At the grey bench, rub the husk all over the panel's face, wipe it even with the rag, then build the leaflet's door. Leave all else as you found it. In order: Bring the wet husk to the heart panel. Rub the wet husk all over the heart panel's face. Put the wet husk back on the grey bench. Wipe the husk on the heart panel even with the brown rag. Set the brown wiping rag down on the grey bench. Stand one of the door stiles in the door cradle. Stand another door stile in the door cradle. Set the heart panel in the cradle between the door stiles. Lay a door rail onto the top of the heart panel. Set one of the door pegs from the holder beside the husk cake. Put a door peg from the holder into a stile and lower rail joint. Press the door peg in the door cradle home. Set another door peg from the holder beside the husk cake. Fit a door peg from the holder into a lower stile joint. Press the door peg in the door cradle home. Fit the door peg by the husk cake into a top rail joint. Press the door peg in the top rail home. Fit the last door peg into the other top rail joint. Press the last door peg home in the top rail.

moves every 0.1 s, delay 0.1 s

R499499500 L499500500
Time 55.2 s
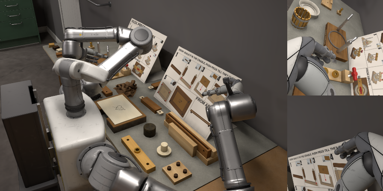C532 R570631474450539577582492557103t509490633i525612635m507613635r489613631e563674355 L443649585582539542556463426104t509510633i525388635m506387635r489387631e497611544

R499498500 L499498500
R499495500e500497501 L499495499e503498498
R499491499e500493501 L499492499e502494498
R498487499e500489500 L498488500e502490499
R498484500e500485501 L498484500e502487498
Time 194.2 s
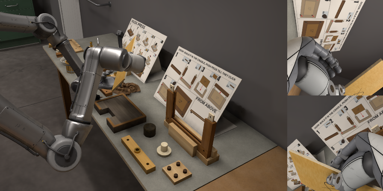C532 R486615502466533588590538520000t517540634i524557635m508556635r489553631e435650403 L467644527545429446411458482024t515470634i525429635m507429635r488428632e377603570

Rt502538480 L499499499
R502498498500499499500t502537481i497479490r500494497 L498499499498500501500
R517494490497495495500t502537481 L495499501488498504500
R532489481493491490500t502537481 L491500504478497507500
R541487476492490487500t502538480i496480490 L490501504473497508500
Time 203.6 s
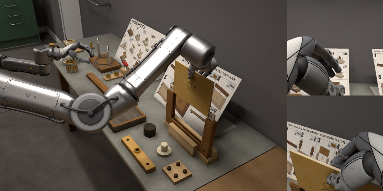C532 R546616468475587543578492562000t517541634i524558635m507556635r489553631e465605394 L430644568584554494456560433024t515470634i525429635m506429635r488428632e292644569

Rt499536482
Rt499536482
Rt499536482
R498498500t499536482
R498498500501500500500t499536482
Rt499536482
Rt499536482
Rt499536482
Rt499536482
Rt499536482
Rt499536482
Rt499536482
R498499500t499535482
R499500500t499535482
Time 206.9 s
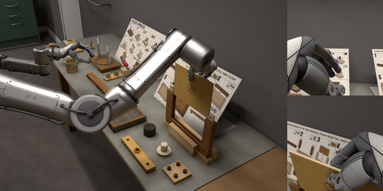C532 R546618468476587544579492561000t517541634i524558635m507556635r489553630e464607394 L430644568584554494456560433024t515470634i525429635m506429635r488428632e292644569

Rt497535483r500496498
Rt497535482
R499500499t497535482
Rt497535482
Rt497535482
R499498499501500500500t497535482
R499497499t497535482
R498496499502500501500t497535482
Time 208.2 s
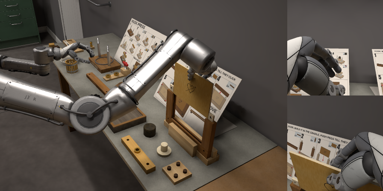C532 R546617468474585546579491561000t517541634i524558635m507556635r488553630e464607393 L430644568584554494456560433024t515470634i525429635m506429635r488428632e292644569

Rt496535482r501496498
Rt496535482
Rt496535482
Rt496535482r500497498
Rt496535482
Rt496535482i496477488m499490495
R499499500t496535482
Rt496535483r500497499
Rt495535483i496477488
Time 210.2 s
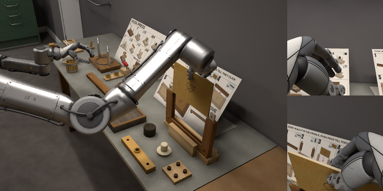C532 R545617469475585546579490560000t517541634i525557635m506556635r489554630e464607393 L430644568584554494456560433024t515470634i525429635m506429635r488428632e292644569

R499499499500501500500t495535483
Rt495535483
Rt495535483
Rt495535483
Rt495535483
Rt495535483
Rt494535483
R499498498t494535483
R500498497t494535483
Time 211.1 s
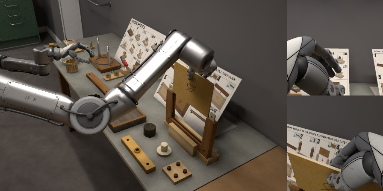C532 R546617469476585546580491559000t517541634i525557635m506556635r489554631e464608393 L430644568584554494456560433024t515470634i525429635m506429635r488428632e292644569

R500498497t494535483
Rt494535483
R499499498500501500500t494535483
Rt494535483
R499498499500501500500t494535483
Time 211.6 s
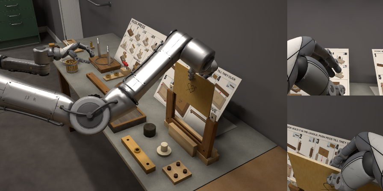C532 R546617467476585546580491559000t517541634i525557635m506556635r489554631e464608393 L430644568584554494456560433024t515470634i525429635m506429635r488428632e292644569

Rt494535483
Rt494535483
Rt494535483
Rt494535483
R498499499t494535483
Rt494535483
Rt494535483
Rt494535483
Rt494535483
R498499500t494535483
R498499500499499500500t494535483
Rt494535483
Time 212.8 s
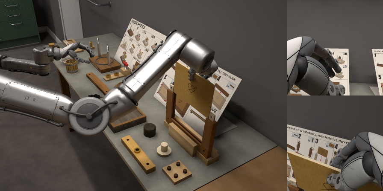C532 R546617467476585546581491558000t517541634i525557635m506556635r489554631e464607393 L430644568584554494456560433024t515470634i525429635m506429635r488428632e292644569

Rt494535482i495478488
Rt494535482
Rt494535482
Rt494535483
Rt494535483
Rt494535483
Rt494535482
Rt494535482
R498499499500501499500t494535482
Rt494535483
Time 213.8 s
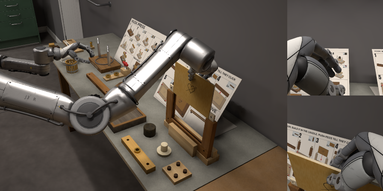C532 R546617467476586546581491559000t517541634i525557635m506556635r489554630e464608393 L430644568584554494456560433024t515470634i525429635m506429635r488428632e292644569

Rt494535483
Rt494535483
R499499500t494535482r500497499
Rt494535482
R498500500t494535483
R498500500499500500500t494535483r500496498
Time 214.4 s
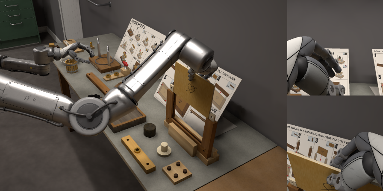C532 R546617468477586546581491558000t517541634i525557635m506556635r489555631e464608393 L430644568584554494456560433024t515470634i525429635m506429635r488428632e292644569

Rt494535483
R498499500499500499500t494535482
Rt494535482
Rt494535483
Rt494535483
Rt494535483
Rt494535482
Rt494535482
R499498499t494535483
Rt494535483
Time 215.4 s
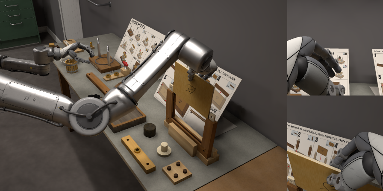C532 R546618468477586545581491558000t517540634i525557635m506556635r489555631e464608393 L430644568584554494456560433024t515470634i525429635m506429635r488428632e292644569

R500498498500499500500t494535483
R500498499500498500500t494535482
R500498499500497500500t494535482
R499498500500497500500t494535482
Rt494535482
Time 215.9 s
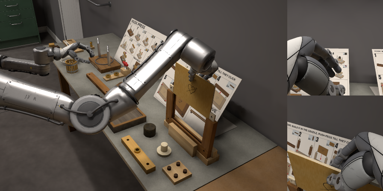C532 R547618467475586544579491561000t517540634i525557635m506556635r489554631e465606394 L430644568584554494456560433024t515470634i525429635m506429635r488428632e292644569

Rt494535483
Rt494535483
Rt494535482
Rt494535482
Rt494535482m500490494
R498499500t494535482
Rt494535483m499490495
R498500501499500499500t494535483m498491496
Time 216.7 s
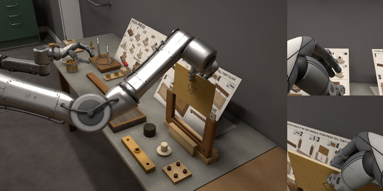C532 R546618467475586544578492562000t517540634i525557635m508556635r489554630e465606394 L430644568584554494456560433024t515470634i525429635m506429635r488428632e292644569

R498500501498501499500t494535482m499491495
Rt494535483m499490495
R498499500t494535483
Rt494535483
Rt494535483m500489494
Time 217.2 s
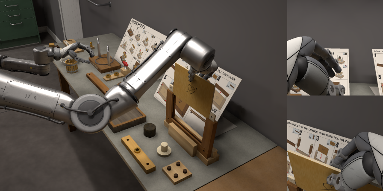C532 R546618468476587542579492561000t517540634i525557635m505556635r489554630e464606394 L430644568584554494456560433024t515470634i525429635m506429635r488428632e292644569

Rt494535483
R498503500t494535483
R498509500500501500500t494535483m499490495
R498514500t494535483
R498518500500501499500t494535483
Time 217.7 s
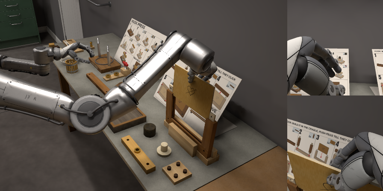C532 R546621468476587543579492560000t517540634i525557635m506556635r489554630e464609394 L430644568584554494456560433024t515470634i525429635m506429635r488428632e292644569

R498522499t494535483m500489494
R498523500t494535483
R498524500t494535483m499490495
R498525500t494535483m498492496
R498525499t494535483m498491495
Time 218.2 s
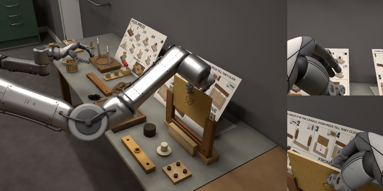C532 R546634468477588543580492560000t517540634i525557635m507555635r489554630e461615393 L430644568584554494456560433024t515470634i525429635m506429635r488428632e292644569

R498525499t494535483
R498524500t494535483
R498522500t494535483r500497499
R498514499t494535483
Rt494535483
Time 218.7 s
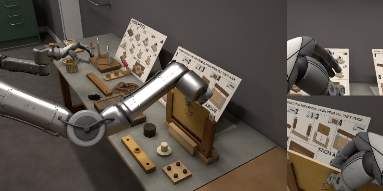C532 R546648468477588543580492560000t517540634i525557635m507556635r489554631e459620394 L430644568584554494456560433024t515470634i525429635m506429635r488428632e292644569

Rt494535483
Rt494535483
R499498500t494535483
Rt494535483
R499499500t494535483
R499501500t494535483
R499502500t494535483
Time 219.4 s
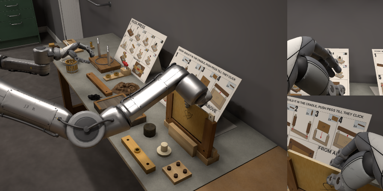C532 R546648468477588543580492560000t517540634i525557635m507556635r489554631e459620395 L430644568584554494456560433024t515470634i525429635m506429635r488428632e292644569

R498503499t495535483
R498503499t495535483
R499503500500501499500t495535483m498490494
R499504500t495535483
R499504499500500500500t495535483
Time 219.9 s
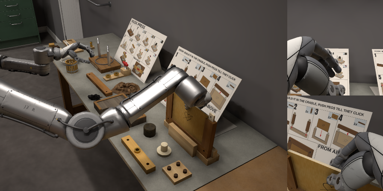C532 R546651468478588543580491559000t517540634i525557635m506555635r489554631e458622395 L430644568584554494456560433024t515470634i525429635m506429635r488428632e292644569

R499502499t495535483m500489494
Rt495535483
Rt495535483
Rt495535483m499490495
Rt495535483
Rt496519493i498489495m499495497r500498499
Rt500499500i500499500m499500500r500499500
Ri500501500r500501500
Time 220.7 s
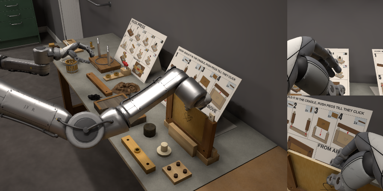C532 R546651468478588543580491559001t517540634i525557635m507556635r489554631e458621395 L430644568584554494456560433024t515470634i525429635m506429635r488428632e292644569

Rm500501500
Rt500501500i500501500r500502500
Rt500500499i500501500m501501500r500502500
Rt499496499i500505499m501505499r500505500
Rt499492500i500510500m500511500r500509500
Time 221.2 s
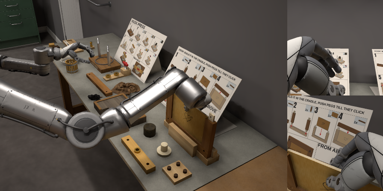C532 R546652468478588543580492559005t516537634i525560635m508558635r489556631e458622395 L430644568584554494456560433024t515470634i525429635m506429635r488428632e292644569

Rt498490500i500511500m499513500r500509500
Rt499495501r500511500
Rt500499500r500508501
hold
R499495498t500501500
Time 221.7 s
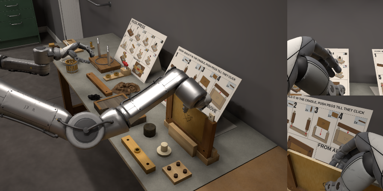C532 R546652468478588543580491559026t515529634i525571635m507571635r489571631e458622395 L430644568584554494456560433024t515470634i525429635m506429635r488428632e292644569

R501487494r500501500
R503477491
R504470490
R503465491
R503463490
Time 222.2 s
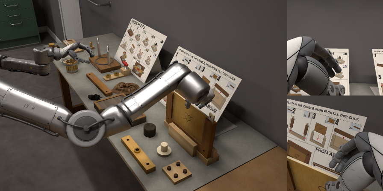C532 R548642465478588543580491559026t515529634i525571635m507571635r489572631e460616392 L430644568584554494456560433024t515470634i525429635m506429635r488428632e292644569

R502470493
R500485496
hold
hold
R483499487504498492500 L499509510502490507500t500501500i500499500m500499500r500499500
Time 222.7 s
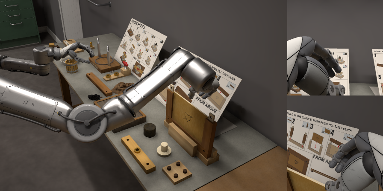C532 R549632462478588543580491559026t515529634i525571635m507571635r489572631e462612392 L430644568584554494456560433024t515470634i525429635m506429635r488428632e292644569

R466498475508496483500 L498520521504480515500t499505500i500495500m500495500r500495500
R459498466509496480500 L498524526503480522500t499508500i500492500m500492500r500492500
R459498466510495480500 L498525528500485526500t498510500i500490500m500490500r500490500
R459499469510494481500 L499527532495493528500t498510500i500489500m500489500r500490500
R460500471510495481500 L499528535491501528500t499508500r500492500e521463530
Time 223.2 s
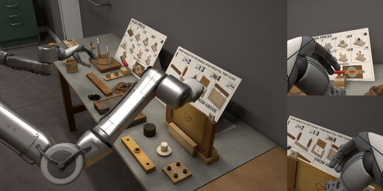C532 R533631449502584554568459561026t515529634i525571635m507571635r489572631e441634365 L429656581560579514457547423043t514479635i525420635m507419635r488419632e303638577

R460499471510495481500 L498526534488509526500e513454533
R459499470510494481500 L497523532486516521500e508450531
R459500469510494480500 L497521529486522515500
R460500468510495480500 L497520528487524510500
R461501469509495481500e454523492 L498522522489519505500
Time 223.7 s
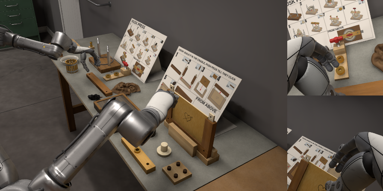C532 R513630433526568568542428556026t515529634i525571635m507571635r489572631e414648350 L427672597525596483426507433055t513485634i525414635m507413635r488412632e307614592

R465501472509494482500 L499523515493513501500
R478501482506496489500 L499516507497507500500
R491500493503498496500 L499505502
hold
hold
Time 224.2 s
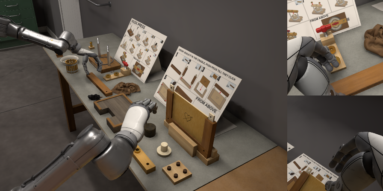C532 R501630424535554576522416549026t515529634i525571635m507571635r489572631e402654350 L427680602518594471416500446055t513485634i525414635m507413635r488412632e310610593

hold
hold
L500509498
L501518496500500499500
L502521496
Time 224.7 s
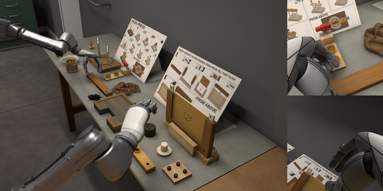C532 R501630424535554577522416549026t515529634i525571635m507571635r489572631e402654350 L427684601518594471416500446055t513485634i525414635m507413635r488412632e311613592

L501519498
L500517498
L499515499
L499509499
hold
